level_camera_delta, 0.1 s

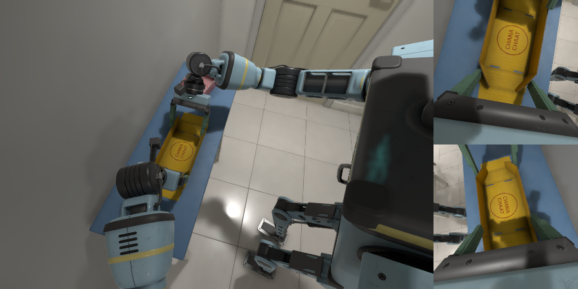R -63 579 419, -17 80 -57, -96 -1 27, 100. L -108 600 254, 12 88 45, 97 0 -26, 100. Base. Camera 635, 6 85 52, 100 -7 0

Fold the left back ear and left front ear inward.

R500514499501500499501 L502505512500500500478 B500500500
